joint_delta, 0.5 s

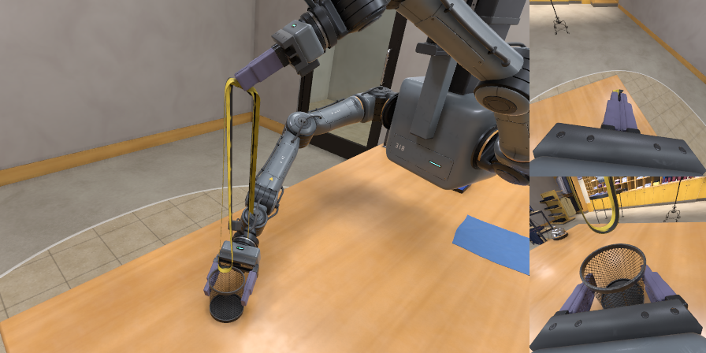R joints 83 5 -123 50 11 1 -74, 770 89 54, 65 68 -33, 72 -69 0, 80. L joints 130 11 -99 42 -65 13 -69, 743 99 544, 77 -27 -58, -34 -94 0, 3. Torso joints 416. Base. Camera 984 601 669, -44 -76 -48, -88 47 6

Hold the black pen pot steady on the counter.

R500500500500500500500496 L470550523600519446536497 B500500500
